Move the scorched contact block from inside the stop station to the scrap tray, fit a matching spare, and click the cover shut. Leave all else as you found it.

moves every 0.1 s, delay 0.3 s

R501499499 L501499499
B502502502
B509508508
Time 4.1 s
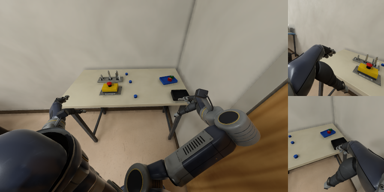C543 R545594327450576542558494581096t515488623i521606624m504606625r487607622l472604602e500603259 L409600335516555582579543456096t515512623i521394624m504394625r487393622l472396602e467638249 E520543

B517515516
L498502502 B525522524
R498502503 B533529530
B539535536
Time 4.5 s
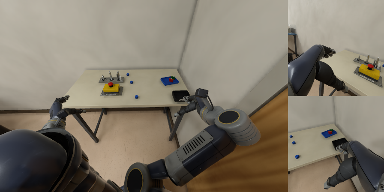C543 R545593328450575542558493581096t515488623i521606624m504606625r487607622l472604602e500603259 L409599336516554582579543456096t515512623i521394624m504394625r487393622l472396602e467638250 E520543

B542539540
B544542543
B546543544
B546543544
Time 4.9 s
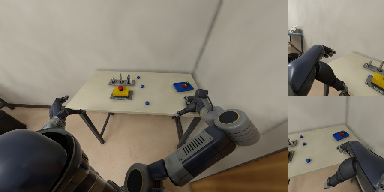C543 R545594328450575542558494581096t515488623i521606624m504606625r487607622l472604602e501603256 L409600335516555582579543456096t515512623i521394624m504394625r487393622l472396602e469638247 E520543

B545542543
B542539540
B537534536
B531528530
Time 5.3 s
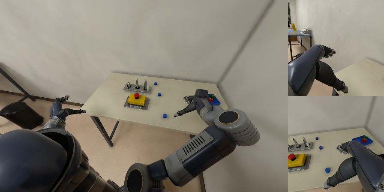C543 R545594327450576542558494581096t515488623i521606624m504606625r487607622l472604602e502603255 L409600335516555582579543456096t515512623i521394624m504394625r487393622l472396602e469638246 E520543

B524522523
B517515516
B509507508
hold
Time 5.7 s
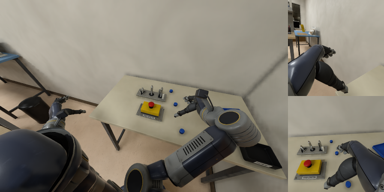C543 R545594327450576542558494581096t515488623i521606624m504606625r487607622l472604602e502603256 L409600334516555582579543456096t515512623i521394624m504394625r487393622l472396602e469638247 E520543

hold
hold
hold
hold
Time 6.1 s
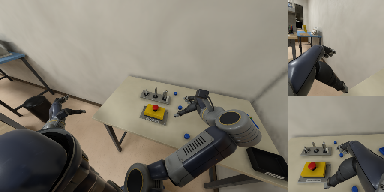C543 R545594327450576542558494581096t515488623i521606624m504606625r487607622l472604602e500603258 L410600334516555582579543456096t515512623i521394624m504394625r487393622l472396602e468638249 E520543

E490502
E466506
E433511
R501499498 L501499498 E404515
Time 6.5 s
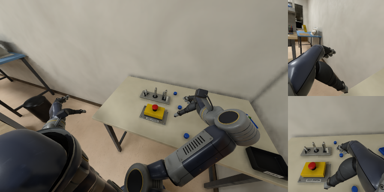C543 R545594328450576542558494581096t515488623i521606624m504606625r487607622l472604602e500603258 L409600335516555582579543456096t515512623i521394624m504394625r487393622l472396602e467638249 E520544

E387518
E389518
E409515
E442509
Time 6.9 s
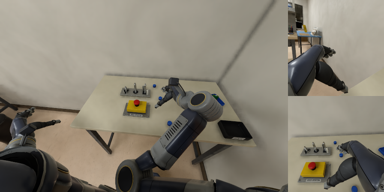C546 R514593337440576525531494595096t515488623i521606624m504606625r487607622l472604602e491602258 L382599303491555583588543481096t515512623i521394624m504394625r487393622l472396602e463637239 E503546

hold
hold
hold
hold
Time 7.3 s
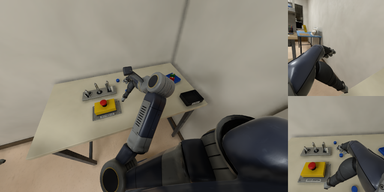C549 R474591335435576501495494600096t515488623i521606624m504606625r487607622l472604602e482601253 L363598256461555574589543515096t515512623i521394624m504394625r487393622l472396602e462636225 E481550

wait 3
Lr500501500
Li501500500m501500500r500518501l500505503
Li502500500r501547490l503533506
Lm502500500r502563461l507560489
Li502500500r502546449l507558460
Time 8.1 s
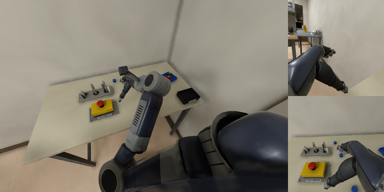C549 R471591334435576500493494600096t515488623i521606624m504606625r487607622l472604602e481601253 L363598253460555573589543517096t515512623i521394624m504394625r487394622l472396602e462636225 E480550

Lr501519456l502531454
Lr501503479l501507471
Ll500499489
Lr501500498l501500496
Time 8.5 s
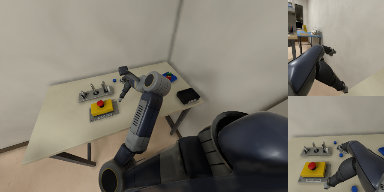C549 R471591334435576500493494600096t515488623i521606624m504606625r487607622l472604602e481601253 L363598253460555573589543517096t515512623i523395624m506394625r489459579l478461581e462636225 E480550

Ri499500500m500495500r500499500 Ll500499497
Ri497500500m500471496r500482501l500495503 Ll501500498
Ri495500500m501446477r501452490l503467506
Ri495500500m502447460r502437461l507440489
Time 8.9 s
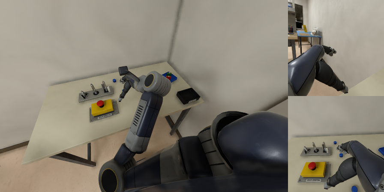C549 R471591334435576500493494600096t515488623i521606624m504606625r487607622l472604602e481601253 L363598253460555573589543517096t515512623i524395624m506394625r490460567l478461561e462636225 E480550

Rm502467455r502455449l507442460
Rm501489470r502481459l502469454
Rr501497482l501494468
Rr500499496l501500491
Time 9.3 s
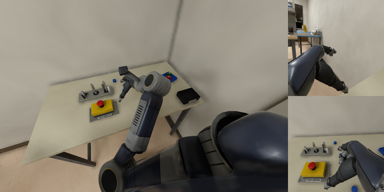C549 R471591334435576500493494600074t515488623i516605624m505549596r489548599l477557602e481601253 L363598253460555573589543517096t515512623i524395624m506394625r491460566l479461560e462636225 E480550

Rr500500495l501500496
Rt500502501i500494502 L502499500
R502501501t500511502i500484502 L510501511497505499500
R503503502t500512501i500484501 L521503526494512498500
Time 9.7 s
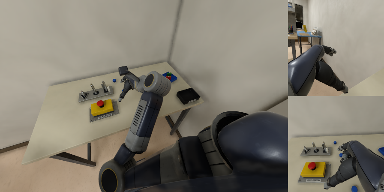C549 R471591334435576500493494600072t515488623i515605624m506544575r490540570l479538562e481601253 L363598253460555573589543517096t515512623i524395624m506394625r491460566l479461560e462636225 E480550

R503505503499499499500t500513501i500489500 L527504534492515498500
R502505503i500491499 L528504535492516498500
R502504502i500495500 L527504534492516498500
R502504502500499499500t500502498i500495500 L527504534492516498500
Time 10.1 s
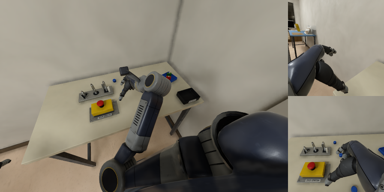C549 R472592335435576500492494600055t515497624i515589626m506544575r490540566l479539560e481601253 L369599261469560574591542504096t515512623i524395624m506394625r491460566l479461560e462636224 E480550

R503504503t500507499 L527504535492516498500
R503505503t500504500i500493500m500500499 L527504535492516498500
R502505502499499500500t499500500i500499500 L527504535492516498500
R502504502499499499500t500502500i500498500 L527504535493516497500
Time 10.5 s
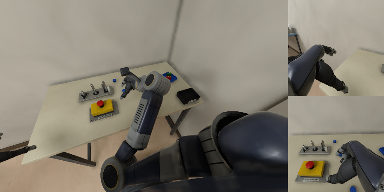C549 R472595336436577498491495599044t515504625i515583625m506544575r490540566l479539560e482602255 L381602276489570571590538476096t515512623i524395624m506394625r491460566l479461560e459637222 E480550

R502504503t501516499i501488499m500500498r500500498l500500498 L527504535492516497500
R503504503t500504500i500502500m500500501r500501500l501500500 L527504536492516498500
R503504502499499499500r500500501l500500501 L528504536493516498500
R502504502r500500501l500500501 L528504535492516498500
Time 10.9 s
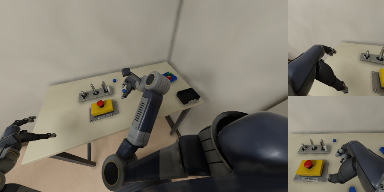C549 R473597338437577496490496599038t515508625i515580625m506544574r490540566l479539560e482602256 L394604292509578562582530451096t515512623i524395624m506394625r491460566l479461560e447638222 E480550

R502504502 L527504535492515498500
R503505503500499500500 L527504536493515498500e470490521
R503504503499499499500 L528504536493516498500e471488523
R502504502 L528505536492516498500
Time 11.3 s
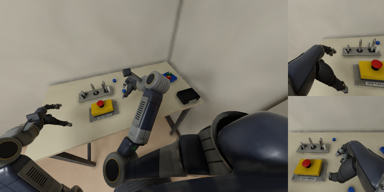C549 R473599339438578495489497599036t515512625i515582625m506544575r490540566l479539560e482603258 L406607308525585547568519429096t515512623i524395624m506394625r491460566l479461560e433636229 E480550

R502504502 L527507535492515498500
R502504502500499499500 L527509533493515498500
R502504502 L525518527495512498500
R503505503499499500500 L523529520497507499500
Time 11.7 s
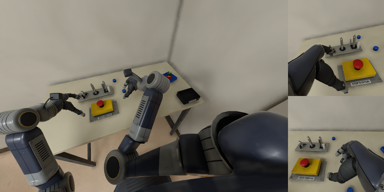C550 R474601340439579494488498599036t515511625i515582625m506544575r490540566l479539560e483603259 L419610324537588528549507413096t515512623i524395624m506394625r491460566l479461560e420631240 E480550

R503505503 L518534512
R502504502500499499500 L513532506
R502504502 L509525502
R502504502 L506518500
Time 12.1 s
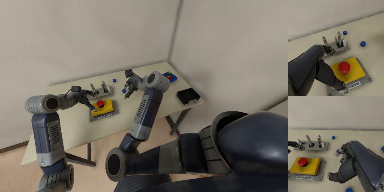C550 R475603341439579492486499599036t515511625i515582625m506544575r490540566l479539560e483604260 L429620335542589515535499406096t515512623i524395624m506394625r491460566l479461560e419628247 E480550

R502502501499500500500 L503510500
L502503500
R501500500
hold
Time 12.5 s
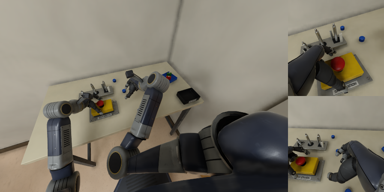C550 R475605343440580491485500599036t515511625i515582625m506544575r490540566l479539560e484605261 L432630336542589516535500406096t515512623i524395624m506394625r491460566l479461560e425632241 E480550

hold
R501499499
hold
R502498498 L501498499
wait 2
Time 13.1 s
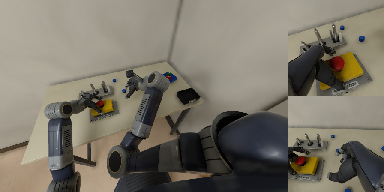C550 R475606343440580491485500599036t515511625i515582625m506544575r490540566l479539560e483605262 L433631336542589516535500406096t515512623i524395624m506394625r491460566l479461560e425632241 E480550

hold
L502503499t500494501i500510501m500507500
L503506499t500488501i500515501m500512500
L502504499t500489501i500514500m500512500
Lt500487500i500511500m500512500
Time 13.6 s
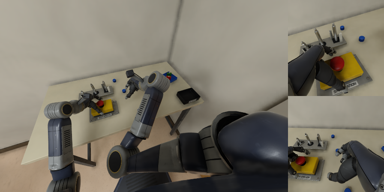C550 R475605342440580491485500599036t515511625i515582625m506544575r490540566l479539560e483605262 L433630336542589516535500406096t515512623i524395624m506394625r491460566l479461560e425632241 E480550

Lt500495500i500505500m500510500
L501499499t500494500i500499500m500505500
L501497499t500492501i499504501
L501494498t501476499i499512500m500509499r499500497l500499498
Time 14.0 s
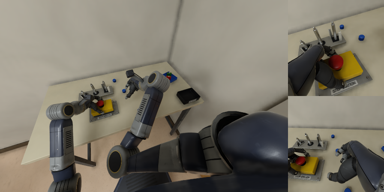C550 R475605342440580491485500599036t515511625i515582625m506544575r490540566l479539560e483605262 L433632336542589516535500406076t515499624i524410625m506407625r491460566l479461560e426633240 E480550

L501492499t502463495i499521499m500517497l500500497
L501489500t503459493i499523498m500521496l501500497
L500483499r500500497l501500497
L500482498
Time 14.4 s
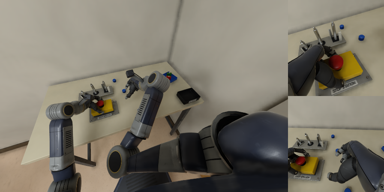C550 R475605342440580491485500599036t515511625i515582625m506544575r490540566l479539560e483605262 L433632336542589515535499406072t515496625i524410626m506409626r490460566l479461559e426632240 E480550

L497478497t504460493r500500497l500500498
R498502500500499500500 L491475494m499519497r500500497l500500498e484491510
R484507499501496499500e500500492 L477482486t504462494i498521499l500500498
R469513498501494498500 L464492478t503464494i498520498m500518497r500499497l500499498
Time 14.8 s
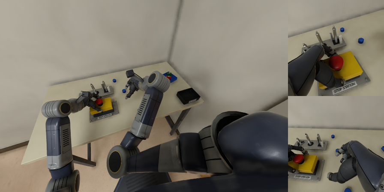C549 R475605342440580491485500599036t515511625i515582625m506544575r490540566l479539560e483605262 L433626336542589516535500406070t514495625i524411625m506410625r490460562l479461555e424631243 E480550

R462516497501493498500 L459497474t503465495i498519499m500517498l500499498
R462516497501492498500 L459499474t503466495i499519499m500516498r500499498
R464516498500493498500 L460500476t503467496i499518499r500499498l500499499
R466515499500494499500 L462500477t502468496i499517499m500515498l500499499
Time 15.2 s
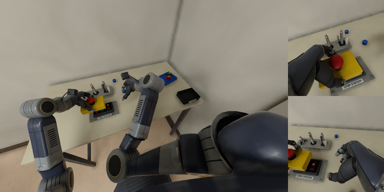C550 R468609342442581488480500598036t515511625i515582625m506544575r490540566l479539560e484605259 L423619330542589516536500407070t515495625i524411625m506411625r490460559l479460553e419629243 E480550

R472512498501494499500e499499498 L468499480t502469496m500514498r500499499
R480508498501495499500 L476499484r500498499
R490503499 L488498491t502470497l500499500
R498500500 Li499516499
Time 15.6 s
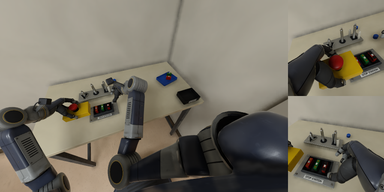C550 R452616341446583482469501595036t515511625i515582625m506544575r490540566l479539560e485607256 L405619319543589516535500406070t515496625i524411625m506411625r490459557l478459551e416629238 E480550

Lt502471497m500513498
R502500499
hold
hold
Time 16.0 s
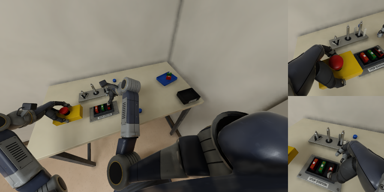C549 R446618341448583480465500594036t515511625i515582625m506544575r490540566l479539560e485606256 L398618315543589516535500406070t515496624i524411625m506411625r490457556l478458551e415628237 E480550

R496513497501500499500 Lt501472498i499515500
R491527496501500497500
R493527497
R499521498 Lt502470497i499516500
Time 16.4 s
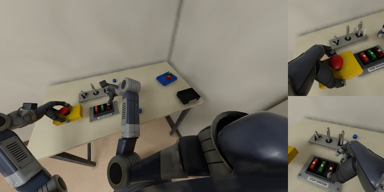C550 R446619341448583480465500594036t515511625i515582625m506544575r490540566l479539560e485607256 L398618315542589516535500406070t515496624i524411625m506411625r490457556l478458551e414628237 E480550

R502515499 Lt503465495i499518499m499516498
R502510499 Lt503462495i498520499m499517498
Lt503462494
R501501499 Lm500517497
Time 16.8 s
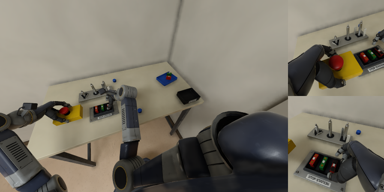C550 R443630340450585481465500594036t515511625i515582625m506544575r490540566l479539560e489611253 L398618315542589516535500406070t515496625i524411625m506411625r490457556l478458551e414628237 E480550

Li499520499
Lt503464495
Rt500506500i500496500 Lt502466496i499519499m500516498
Rt500507500i500489500 Lt502467496i499518499m500515498
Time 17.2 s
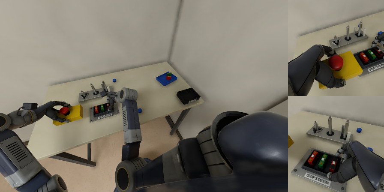C550 R443633340450585481465500594036t515511625i515582625m506544575r490540566l479539560e491613252 L398618315542589516535500406070t515496625i523411625m506411625r490457556l478458551e414628237 E480550

R501500499 Lt502468496i499517499
Rt500504500i500495500
Rt500504500i500497500
Rt500504500
Rt500505499i500494499m500500499
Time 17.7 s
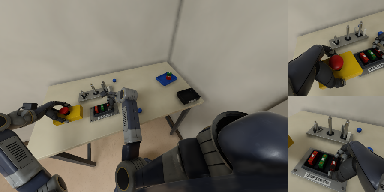C550 R443633340450585481465500594026t515517625i515574626m506544575r490540566l479539560e491613252 L398618315542589516535500406070t515496625i524411625m506411625r490457556l478458551e414628237 E480550

R501498500t501516496i502482495m500500497r500500497l500500498 Lt502469496m499514498
R501497500t502526492i503473491l501500497 Li499516499
R501493499t502522494i503477493m500500497r500500497 Lt502470497
R501489499i503479494m500500497r500500497l501501497e494493500
R501484499t501519496i503480495m500500497r500500497 Lt502471497m500513498
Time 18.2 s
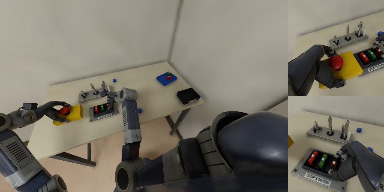C550 R443633340450585481465500594021t515521624i515571625m506544573r490540565l479539559e491613252 L398618315542589516535500406070t515496624i524411625m506411625r490457556l478458551e414628237 E480550

R501481499t501518496i502482495m500500497r500500497l500500498
R501479500t501516497i502483496m500500497r500500497l500500498
R501480500t501514497i502485497m500500497l500500498
R501488500t501512498i502487498m500500497r500501497l500501498 Lt502472498i499515500
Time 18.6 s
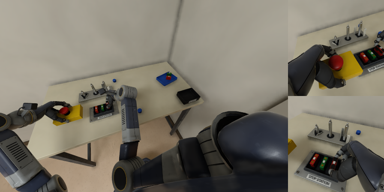C550 R443627339450585481465500594021t515521624i515570625m506544569r490540561l479540555e489611253 L398618315542589516535500406070t515496624i524411625m506411625r490457556l478458551e414628237 E480550

Rt501511498i502489498m500500497l500501498
R502499499t500509499i501490498 Lm500512499
Rt501507499i501492498m500501498r499501499l500501499 Lt502470497m500513498
R503499499t500505499i500494499m500501500r499502499 Lt503465495i499518499m499515498
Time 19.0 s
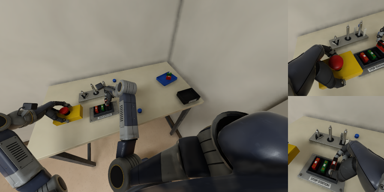C550 R443621340450585481465500594021t515521624i515570625m506544565r490540558l479540553e486607254 L398618315542589516535500406070t515496624i524411625m506411625r490457556l478458551e415628237 E480550

R513499501500503500500i501496499m500500501r499501500l500500501 Lt503463495i498519499m499517498
R526498504500506501500i501495499m500500502r500501501
R538498506500508502500t501510498i501492498e503504499 Lt503464495m500516498
R547497507500510502500t501513498i501488498m500500499r500501500l501500500e504504501 Lt503465495i499518499
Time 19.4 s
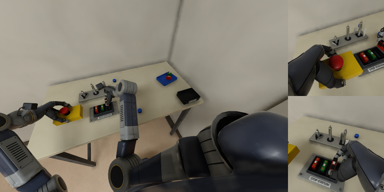C550 R444621340450585481465500594023t515519624i515570625m506545564r490542557l478541552e486608254 L398618315542589516535500406070t515496624i524411625m506411625r490457556l478458551e415629237 E480550

R552497507500510502500t501516497i501485496r500501499l500500499e505506504 Lt502466496m500515498
R553497507500511501500t501517497i502484496m500500498r500501498l500501499e504506508
R552497508500511501500t501515497i502485496e502505511 Lt502468496i499517499
R552498508500511502500t501513498i502487497e502503514 Lm500514498
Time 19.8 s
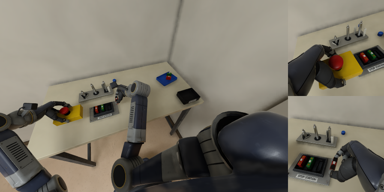C550 R461620343446583489479499598022t515521624i515571625m506544565r490543558l478541553e488610254 L398619315542589516535500406070t516496624i523411625m506411625r490457556l478458551e415629237 E480550

R552498507499511502500t501511498i502488498l500500499 Lt502469496
R552498507499511502500t501510498i501489498
R552499508500511502500i501490498
R552499508500511502500t501509499i501491498e504501526 Lt501470497i499516499m500513498
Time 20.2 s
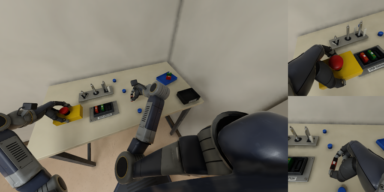C550 R484619347443582498496499600022t515520624i515570625m506544563r490543556l478542551e489612258 L398618315542589516535500406070t515496624i524411625m506411625r490457556l478458551e414629237 E480550

R552500507500511501500t501508499i501492498l501500500e505500529 Lt501471497
R552501507500511500500t500507499i501493499e508501530 Lt501472498i499515500m500512499
R551501508499511499500r500500501l501500501e511501532 Lt501473498
R551502508499511498500t501510498i501492498e513501532 Li500514500
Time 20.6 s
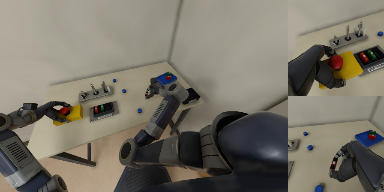C550 R507618351441580508513500599022t515520624i515570625m506544563r490543556l478542551e491613268 L398619315542589516535500406070t515496624i524411625m506411625r490457556l478458551e414629237 E480550

R551503507499511498500e515501530
R551503507499511498500t501508499i501492498r500500499e517501530 Lt502469497i499516499m500514498
R551504508500511498500t501509498i501490498r500500499e519500529 Lt502468496i499517499
R551505508500512498500t501514498i502485497e520500526 Lt502467496
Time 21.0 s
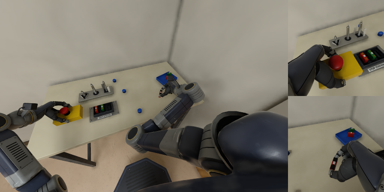C550 R530619355444581517530501595022t515520624i515571625m506544563r490543557l478542551e495614282 L398618315542589516535500406070t515496624i524411625m506411626r490457556l478458551e414628237 E480550

R551504507499512498500t501516497i502484496e521498526
R550504507499511498500l500500499e522497525 Lt502468497
R549505507500511498500t501515497i502486497e523497523
R547504507500511498500t501513497i502487497e522497520 Lt503469497i499516499
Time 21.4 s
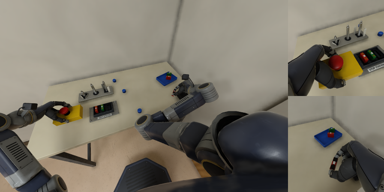C550 R553621360450583525546501589022t515520624i515570625m506544563r490543556l478542552e504614295 L398618315542589516535500406070t515496624i524411625m506411625r490457556l478458551e414629237 E480550

R539503506500509499500t501512498i502489498e519497516
R530502504500507499500t501511498i501489498e514497511
R516501502500504499500 L500500499
Rt501510499i501489498
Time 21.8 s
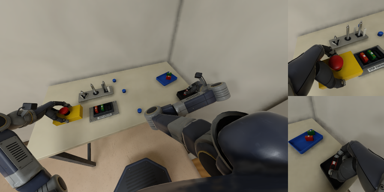C550 R574623363457584532560500580022t515520624i515570625m506544563r490543556l478542551e514612306 L398618315542589516535500406070t515496624i524411625m506411625r490457556l478458551e414629237 E480550

R500499499t501509499i501490498
Rt500508499i501491498 Lt503470497i498515499m499513498
Rt500507499i500493499l500500501
Rt500506499i500494499m500500501r500500501
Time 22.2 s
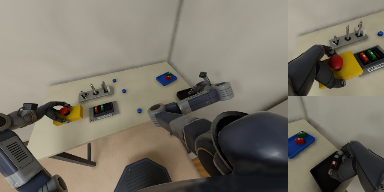C550 R580624365459585534563500577022t515520624i515570625m506544563r490543556l478542551e518611310 L398619315542589516535500406070t515496624i524411625m506411625r490457556l478458551e414629237 E480550

R500500499i501495499m500500502r500499502l501499502 Li499515500
R499500499t500504499i501495499m500500503r500499503l501499502 Lt502471498m500512499
Ri501496499m500500503r500499503l501499503
Rt501506499i501495499m500499503
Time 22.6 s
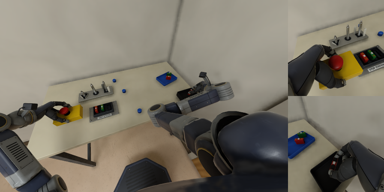C550 R580624365459585534564500577023t515520625i514571626m506544564r490543557l478542551e518612310 L398619315542589516535500406070t516496624i523411625m505411625r490457556l478458551e414629237 E480550

Rt501510498i501491498m500500501l500500501 Lt501469497i499517500m500514498
Rt501515498i501486497m500500499r500500498l500500499 Lt501464495i499519499m500516497
R500506499t501517497i502484496m500500497l500501498 Lt502461494i499521499m500518497
R500517498m500500497r500501497 Lt502459493i499522498m500519497
